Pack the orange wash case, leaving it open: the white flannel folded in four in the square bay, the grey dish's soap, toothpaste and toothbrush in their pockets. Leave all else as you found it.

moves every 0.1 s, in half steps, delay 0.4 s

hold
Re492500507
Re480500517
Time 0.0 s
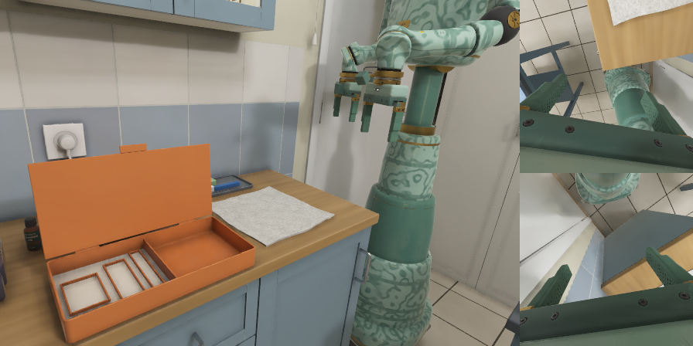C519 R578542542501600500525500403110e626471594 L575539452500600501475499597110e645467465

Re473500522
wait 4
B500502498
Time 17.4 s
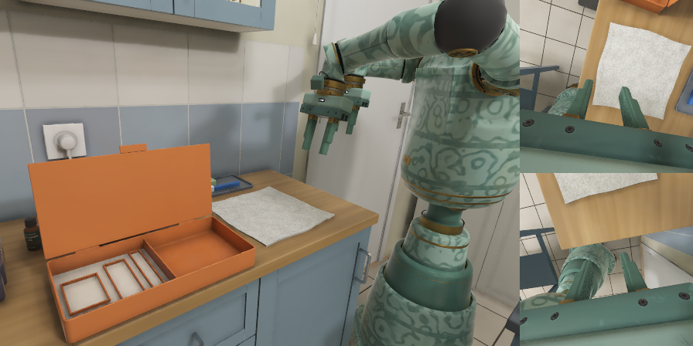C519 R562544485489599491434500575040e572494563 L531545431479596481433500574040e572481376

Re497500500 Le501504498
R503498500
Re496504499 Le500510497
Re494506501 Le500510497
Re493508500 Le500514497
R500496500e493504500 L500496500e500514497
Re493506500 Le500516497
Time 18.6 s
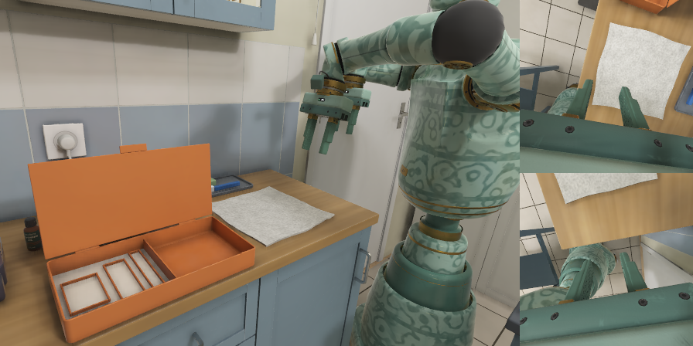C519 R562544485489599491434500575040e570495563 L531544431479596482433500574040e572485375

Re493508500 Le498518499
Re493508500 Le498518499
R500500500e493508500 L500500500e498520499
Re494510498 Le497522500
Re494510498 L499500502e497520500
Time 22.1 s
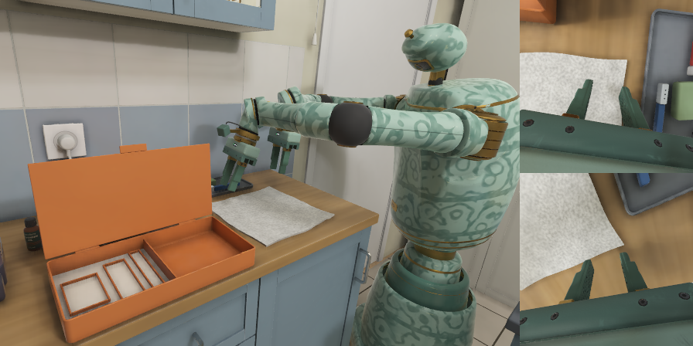C519 R514580488489599494451500587040e558532554 L477580454467592480450501587040e545525409

R498530499 L492528497
R500520497 L497518498
R498512499 L497518498
hold
hold
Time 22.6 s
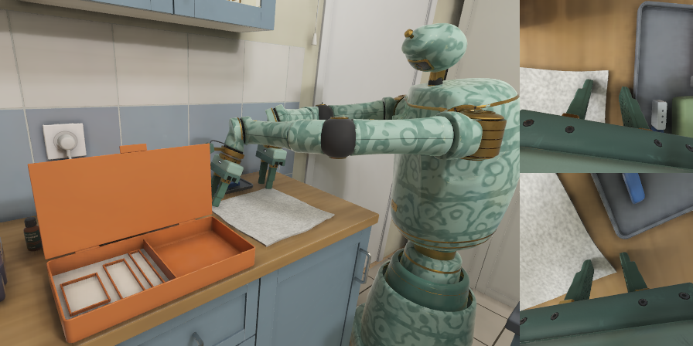C519 R507593490488599494454500589040e559541550 L468592457465591480453501588040e543535421

R497504500500500500460 L497518498503500500460
L498514499
L502510501
L501508506
hold
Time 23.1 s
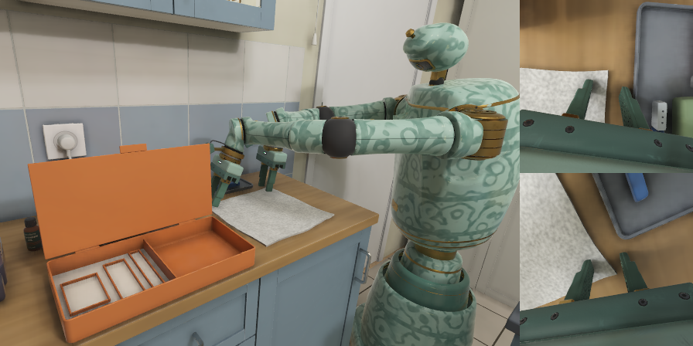C519 R507595490488599493454500589040e559543549 L468592457464591480453502588040e543535422

R499504502 L500508503
hold
hold
R505484496 L506490495
R513464490 L512470487503502500500
R524440475 L522444474504500501500
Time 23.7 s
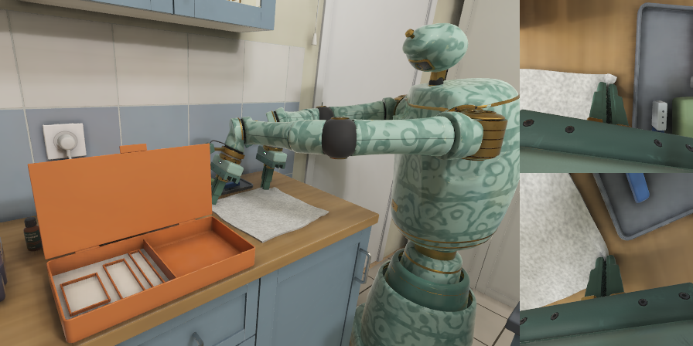C519 R507594489488599493453500589003e559543550 L468592456464591480453501588004e543535421

R535426464500500497500 L532426464
R545424454 L542424454504500501500
R550430447497500498500 L549432444504500501500
R556444439494500495500 L557446438507500500500
R560460433490500493500 L563458432509500502500
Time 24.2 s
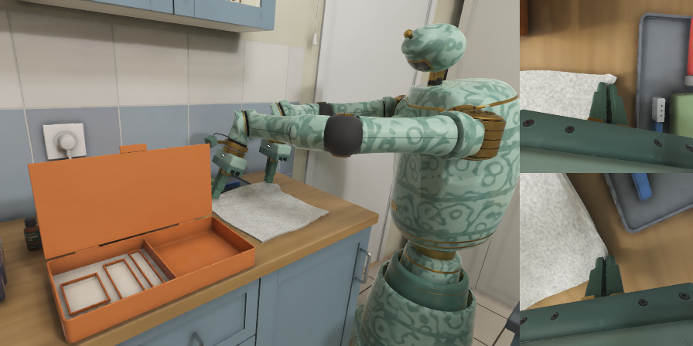C519 R510586486487599493454500589003e558539549 L471584453463591482454499589003e544532414

R566480429488500493500 L567478430512498504500
R566500429488500493500 L568500429514498505500
R563524432486500492500 L566524432514500505500
R559542434486500492500 L561542436514500505500
R552552444486500492500 L555552444514500505500
